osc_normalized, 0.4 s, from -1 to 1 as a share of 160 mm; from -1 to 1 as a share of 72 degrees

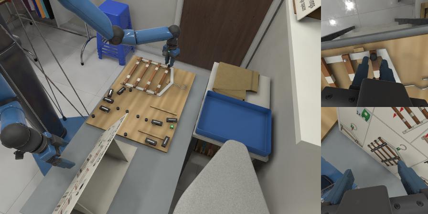R 366 -275 136, 33 29 -90, 75 -66 6, 94. L 547 507 61, 0 0 -100, 94 -34 0, 26. Base. Camera 770 -511 920, -14 60 -78, 94 33 8

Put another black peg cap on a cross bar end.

[0.000, 0.000, 0.000, 0.000, 0.000, 0.000, -1.00, 0.024, -0.537, 0.031, 0.002, -0.003, -0.101, 0.45, 0.000, 0.000, 0.000]
